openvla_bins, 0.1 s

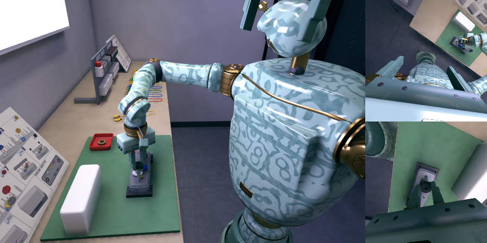R -149 140 764, -5 88 48, -79 26 -56, 25. L 141 -147 356, -19 89 41, -44 -45 78, 110. Base. Camera 631, 4 -88 -48

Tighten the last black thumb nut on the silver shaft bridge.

128 128 128 126 161 146 38 128 128 128 128 128 128 255 128 128 128
